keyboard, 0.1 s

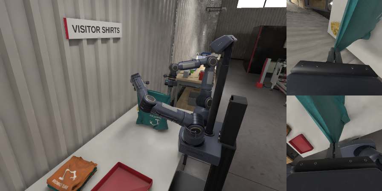R 239 489 1209, -11 97 -21, 78 22 59, 4. L -18 492 1327, 11 66 75, -14 75 -64, 3. Base. Camera 889, 2 39 92, 100 -4 0

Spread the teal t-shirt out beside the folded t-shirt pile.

R> a3 f7 s7 z2 L> a4 f7 s8 k1 z2
